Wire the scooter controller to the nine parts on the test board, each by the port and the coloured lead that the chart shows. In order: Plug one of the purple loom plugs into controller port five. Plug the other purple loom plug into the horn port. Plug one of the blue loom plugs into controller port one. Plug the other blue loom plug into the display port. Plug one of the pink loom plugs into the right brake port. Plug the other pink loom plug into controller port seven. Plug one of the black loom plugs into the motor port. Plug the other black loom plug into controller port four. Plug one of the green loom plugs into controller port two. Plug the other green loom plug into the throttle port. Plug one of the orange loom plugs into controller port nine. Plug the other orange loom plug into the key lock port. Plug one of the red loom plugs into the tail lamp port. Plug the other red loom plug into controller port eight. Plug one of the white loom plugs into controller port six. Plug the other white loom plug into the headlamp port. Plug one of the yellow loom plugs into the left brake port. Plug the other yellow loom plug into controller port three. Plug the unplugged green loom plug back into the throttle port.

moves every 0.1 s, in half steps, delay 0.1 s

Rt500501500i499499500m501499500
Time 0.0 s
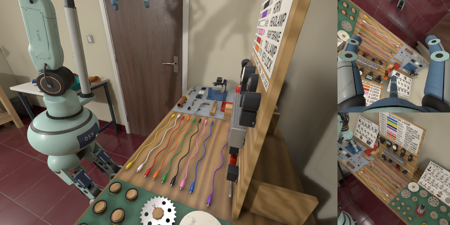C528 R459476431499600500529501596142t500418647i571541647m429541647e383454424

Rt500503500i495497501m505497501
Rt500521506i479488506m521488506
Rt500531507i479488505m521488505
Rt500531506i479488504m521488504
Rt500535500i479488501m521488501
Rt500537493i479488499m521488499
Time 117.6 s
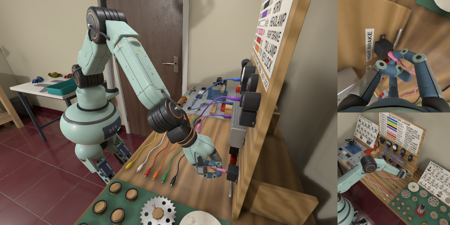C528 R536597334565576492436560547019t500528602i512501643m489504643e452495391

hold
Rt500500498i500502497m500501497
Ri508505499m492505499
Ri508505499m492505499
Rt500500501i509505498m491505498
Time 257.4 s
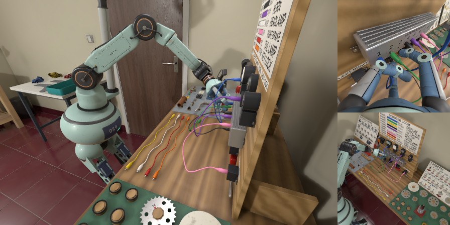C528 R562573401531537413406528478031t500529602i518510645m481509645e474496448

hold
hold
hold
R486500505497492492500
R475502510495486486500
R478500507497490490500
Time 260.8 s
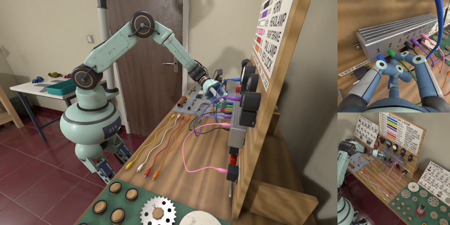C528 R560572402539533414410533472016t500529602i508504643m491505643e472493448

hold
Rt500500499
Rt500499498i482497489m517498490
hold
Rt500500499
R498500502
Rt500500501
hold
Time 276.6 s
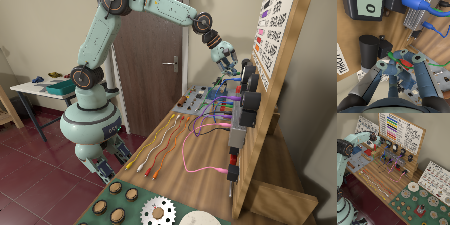C528 R573544423562577490436558550018t500528602i511501643m489504643e451472437

hold
hold
hold
Rt500500501i500502498m499502498
Ri508505499m492505499
Ri508505499m492505499
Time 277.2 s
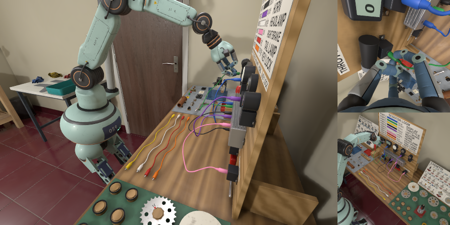C528 R573544423562578491436558551019t500528602i511502643m488504643e451471437

Ri509505498m491504498
Rt500500499i506505502m495503502
Rt500500498i501503503m500501503
Ri496501503m505499503
Ri496500503m504499503
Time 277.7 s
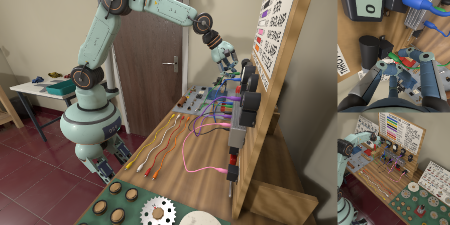C528 R574544423563577491436558551034t500528601i521509643m479510643e451472437

Rt500500501i497500502
hold
Rt500500502
Rm501500500
R498500500498500498500
R488498503493498486500
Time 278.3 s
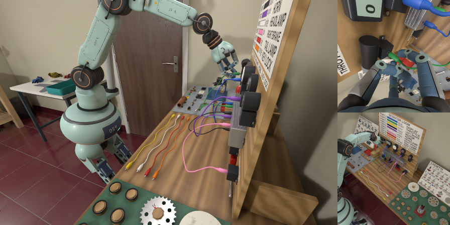C528 R574544423563577491436558551029t500528602i517509646m483509646e451472437

R478494507490494477500
R480496507493494482500
hold
hold
R502500500500500500500
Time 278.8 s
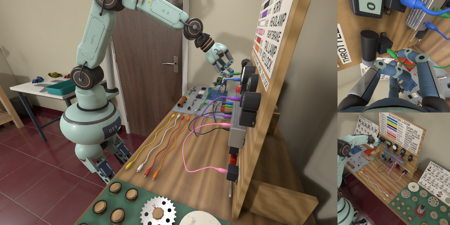C528 R570543424572569488442568545029t500528603i517509646m483509646e445468438

Ri492496501m508496501
Ri482490490m518490490
Ri482490490m518490490
Ri484491489m516491489
Ri482493488m517492488
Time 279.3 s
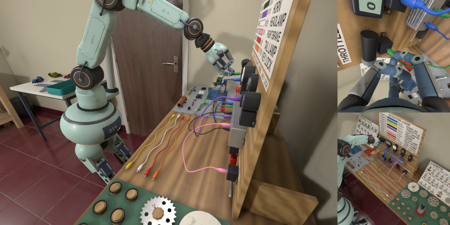C528 R570543424572569488442568545015t500528603i509503644m492503644e445468438

Ri481494488m518493488
Rt500500499m519495487
Rt500500498i482496488
hold
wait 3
Rt500500502i508505499m492505499
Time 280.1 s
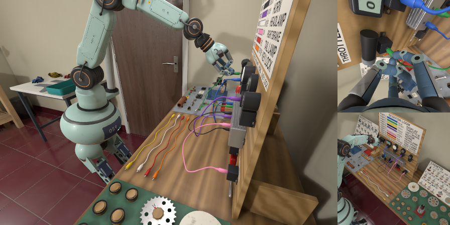C528 R570543424571569489442568545014t500528601i509501643m492502643e445467438

hold
Ri508505499m491505499
Ri511507502m488507502
Rt500500499i504504504m495504504
Rt500500498i501503504m499502504
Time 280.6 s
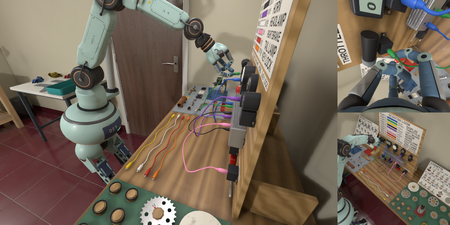C528 R571543424572569488442568545030t500528603i519508642m482508642e445468438

Ri497501503m503500503
Rm503500502
Ri498500501
Rt500500501
hold
Rt500500502
Rt500500501
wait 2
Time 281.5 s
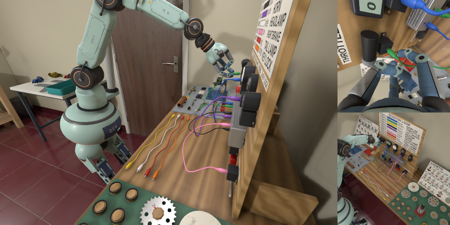C528 R571543424572569488442568545029t500528602i517510647m483510647e445468438

R500504500
R500508500
hold
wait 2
Ri492495500m508495500
Ri482490490m518490490
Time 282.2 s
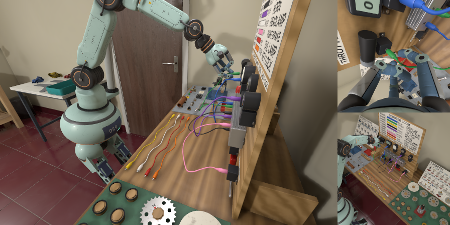C528 R571544424572569488442568545029t500528602i517510647m483510647e445468438

Ri482490490m518490490
Ri483490488m517490488
R500500500i482493488m518493488
Ri481496488m519495488
hold
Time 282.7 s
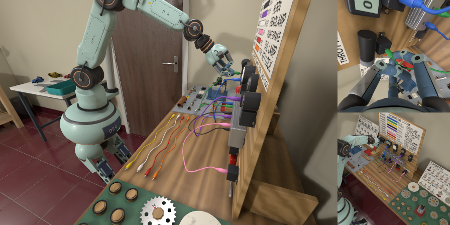C528 R570544424572569488442568545015t500528603i509500643m491501643e445468438

Rt500500498
hold
Rt500500499
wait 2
R508502499
R514504499
R520502495
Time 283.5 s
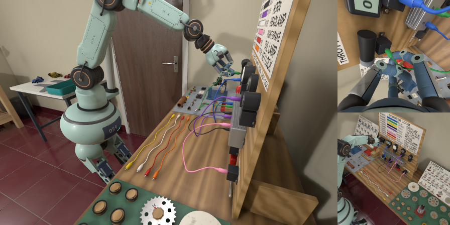C528 R571544424572569488442568545015t500528601i509501642m492501642e446468438

R524498492
R525498490
R525500488t500500499
R521496489
R517496489
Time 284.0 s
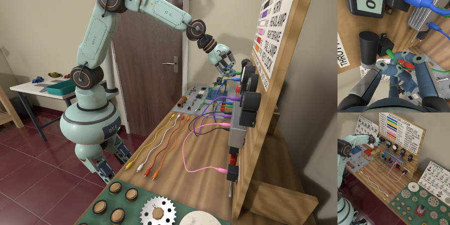C528 R573544423571569489442567545017t500528601i509506643m492506643e448470437

Rt500500501
R512500493
R498504500t500500502
R488508507
R488508507
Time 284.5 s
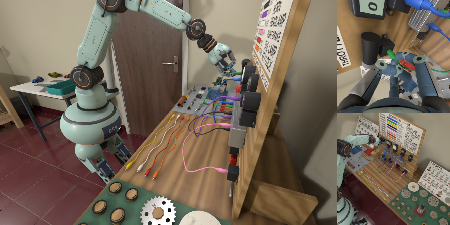C528 R573544423571569489442568545017t500528601i509505643m491506643e447469437

hold
Rt500500499i482498490m519498490
Rt500500498
Ri501503500m500502499
Ri508505499m491505499
Rt500500501i508505499
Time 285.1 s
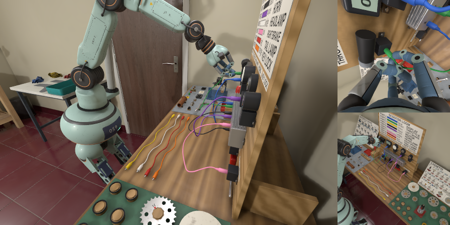C528 R572545424572569488442568545016t500528600i510501642m490501642e446468438

Ri509504499m491504499
Rt500500502i507505503m493506503
Ri502504504m498505504
Ri499503504m502503504
Ri497502503m503501503
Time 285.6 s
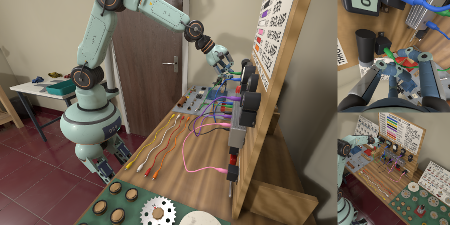C528 R571545424572569488442568545032t500528602i519508644m480509644e446468438

hold
hold
hold
R482486503m501501500
R462472505
R438464508500504500500
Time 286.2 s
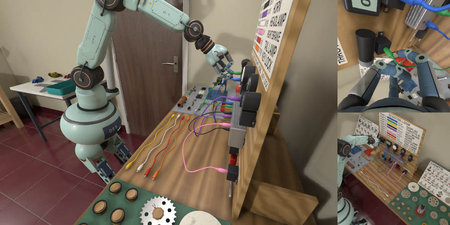C528 R570544424572569488442568545029t500528603i517509646m483509646e445467438

R419468512500510502500
R402480509498518504500
R394498499498526506500
R393516487499536508500
R396530475497544510500
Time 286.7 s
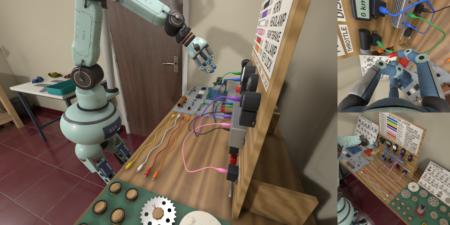C528 R547538426569570479447568552029t500528602i517509646m483510646e425458440

R401540463497550510500
R405550454497552510500
R410558446495552512500
R416562440495554512500
R417570435495556510500
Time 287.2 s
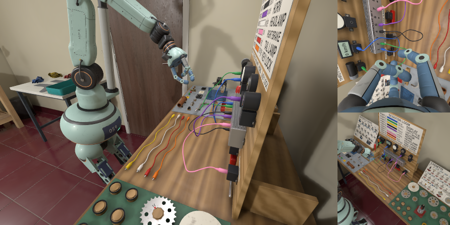C528 R519549415547573450469566568029t500528602i517509646m484510646e417456441

R424574437495554510500
R426576437495556512500
R430578437495556512500
R432582437497554510500
R434584436497552510500
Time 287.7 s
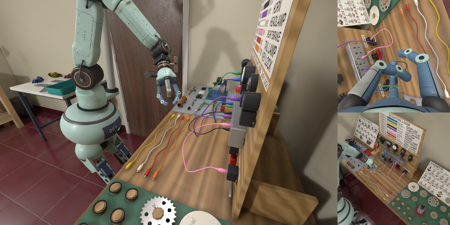C528 R497568397510573432500568573029t500528603i517509646m484510646e430460440

R437584434495550510500
R441586432495546508500
R443592426496534506500
R447594421498524504500
R467580422
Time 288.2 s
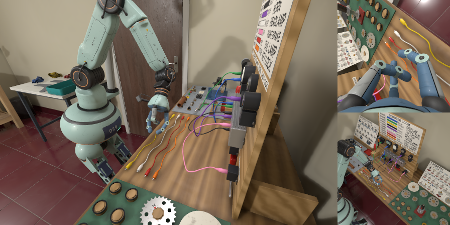C528 R479592379475570433525571566029t500528602i517509646m484510646e451473430

R491566424500504500500
R526540434
R553516448
R556502464
R547500477
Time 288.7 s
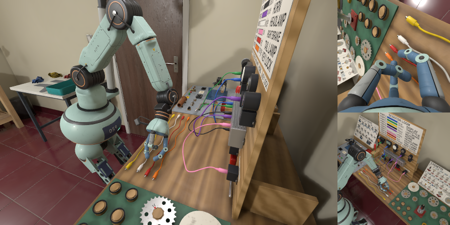C528 R480607360470570435528572564029t500528602i517509646m484510646e461486418

R525500488
R508500495
hold
hold
R495506482
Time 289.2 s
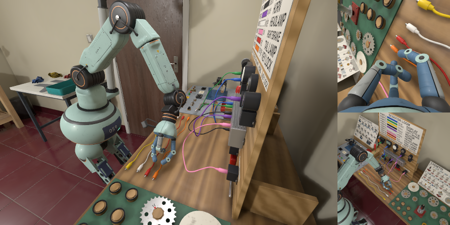C528 R486607357471570435528572564029t500528602i517509646m484510646e463489416

R490516465500504500500
R487524461500506500500
R490528471500504500500
R495526484
R498524496500502500500
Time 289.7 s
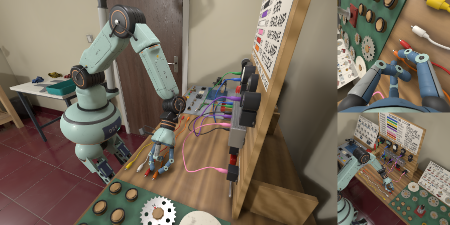C528 R483611349469570435530572563029t500528603i517509646m484510646e464493411

R500520500
R500518500
hold
Ri501505502m499504502
Ri502509503m498508503
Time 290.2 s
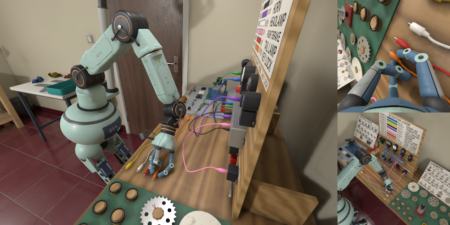C528 R483615349468570436530572563026t500528602i516506645m484506645e466496410

Ri503512504m497511504
Ri503514504m497513504
Ri504516504m496515504
Ri505518504m495516504
Ri487493496m513493496
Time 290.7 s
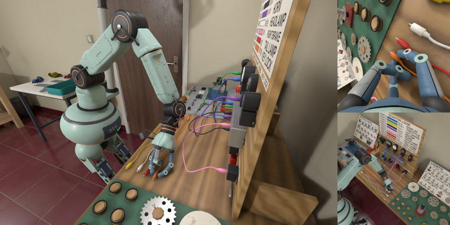C528 R483615349468570435530572563027t500528602i516508647m484509647e465496410

Ri482490489m518490489
hold
Ri487496492m513497492
Ri487500494m513500494
R500500500
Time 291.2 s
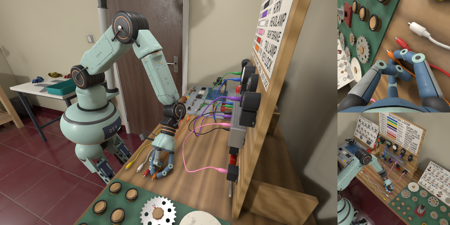C528 R483616349468570436530572563019t500528603i511501644m488501644e466496410

hold
hold
hold
hold
hold
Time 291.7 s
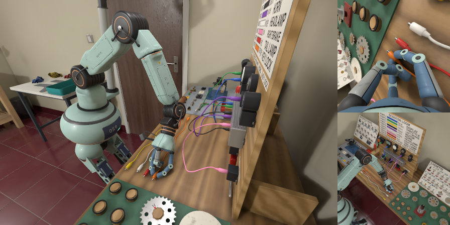C528 R483616349468570436530572563019t500528602i511502644m488502644e466496410

Rt500500499i484495491m515496493
Ri481494488m519495488
Rt500500501
Rt500500501i481497489
Rm518498490
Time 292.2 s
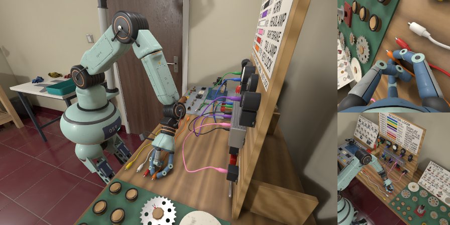C528 R483616349468570436530572563018t500528602i511500643m488500643e466496410

hold
Rt500500498
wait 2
R497486508
R489474517500498500500
R462474527506496504500
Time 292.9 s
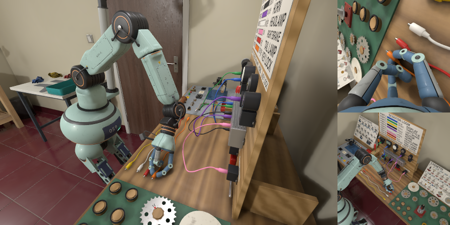C528 R483615349468570436530572563018t500528601i511500643m489500643e465495410

R436478534514492505500
R434474539520486499500
R448464538523480490500
R476446536525472478500
R506430530526464468500
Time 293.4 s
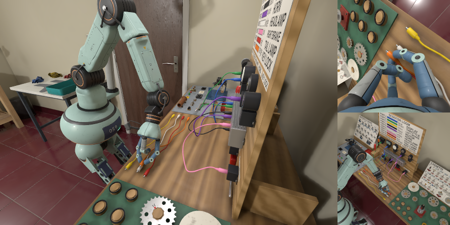C528 R470607359477578442524562575018t500528601i511500643m489500643e453480415

R532424522523460462500
R547426513521458460500
R546446503516466467500
R538470495508476477500
R535480490505480484500
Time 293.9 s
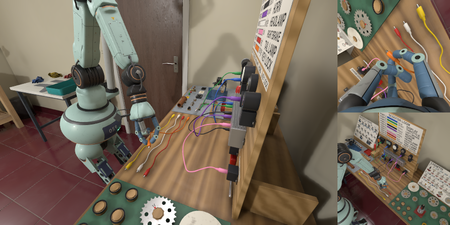C528 R478590364521588458511541591018t500528601i511500643m489500643e430462423

R534480492505480486500
R530482494507482485500
R543480487509474481500
R570474475510458473500
R588472468512446467500
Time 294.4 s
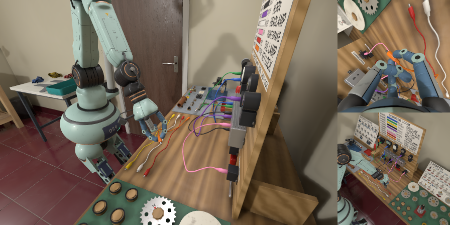C528 R489585362542585469497535594018t500528601i511500643m489500643e428462421

R590474466510444465500
R588474470506442466500
R591470476504442466500
R589472480500450470500
R591476480494460474500
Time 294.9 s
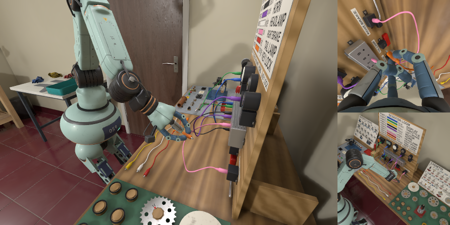C528 R514577355571570506459534585018t500528601i511500643m489500643e435473404

R581482482493474480500
R563490484495488488500
R539496489498496494500
R518498495
R504498498
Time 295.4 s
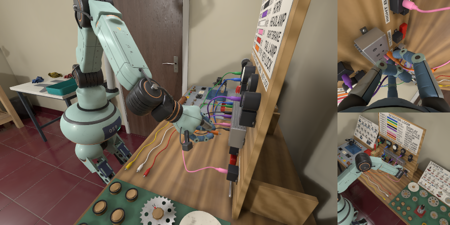C528 R533573351577561520447544573018t500528601i511500643m489500643e443484395

hold
hold
hold
hold
R506502498
R510502493500500502500
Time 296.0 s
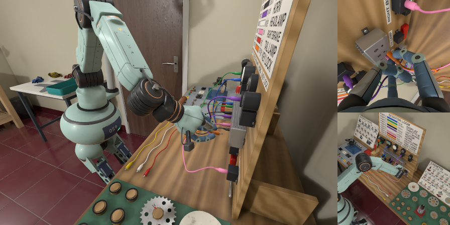C528 R533573351578560520447544573018t500528601i511500643m489500643e443484395

R513504491
R518504493500502502500
R518502497
R514500499
R512500497
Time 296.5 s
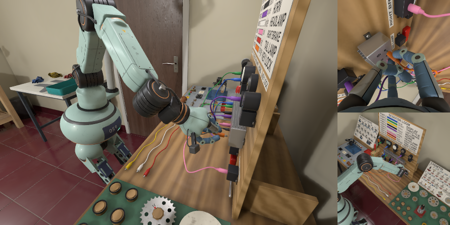C528 R537574349577561519447543573018t500528601i511500643m489500643e445486394

R508500495
hold
hold
hold
hold
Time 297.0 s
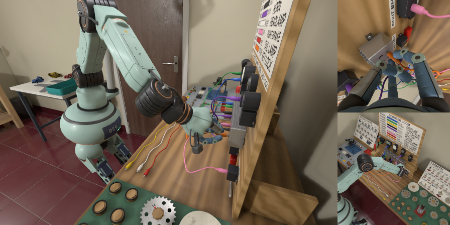C528 R538574349577561519447543573018t500528601i511500643m488501643e445487394

R504500496516500495500
R506500494525500490500
R508502495506500498500
R508500497478500507500
R508498501467500512500
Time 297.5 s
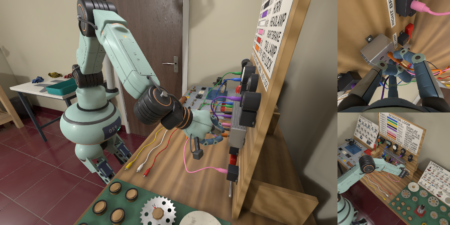C528 R539574348578558523448540576018t500528601i511501643m488502643e446490391

R508498501471500512500
R506500498494500502500
R506500496518500493500
R506500496516500493500
hold
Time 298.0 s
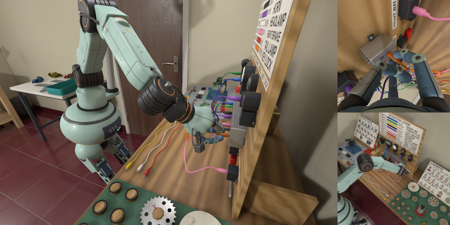C528 R539574348576562519447544573018t500528601i511501643m489503643e446487394

hold
hold
Rt500500501i499502497m500501498
Rt500499500i508505499m492505499
Ri508505499m492505499
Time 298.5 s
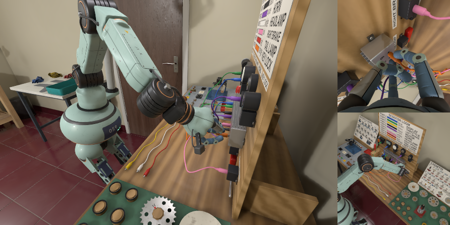C528 R539573348577561519447543573020t500528601i512502643m488504643e446488393

Rt500500499i509504498m491504498
R498500500502500500500i507504501m494504501
Ri501503503m500502503
Rt500500501i496502503m504500503
Rt500500502i495501503m505499503
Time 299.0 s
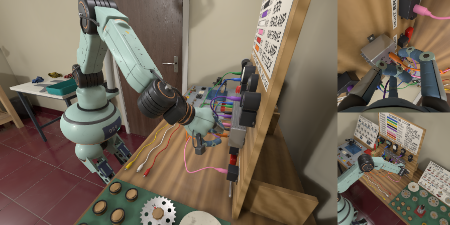C528 R540573348577561520447543573033t500528600i521509643m479510644e446488393

Ri497500502m503500502
hold
Ri499500501
hold
R498500500498500498500
R486498503495502486500
R476496506491504479500
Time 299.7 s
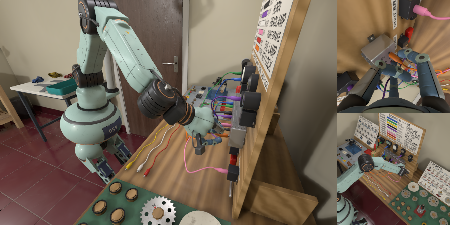C528 R539574348577561519447544573029t500528602i517509646m483510646e446488393

R482496503493504484500
hold
R500500500
hold
Ri491496501m509495501
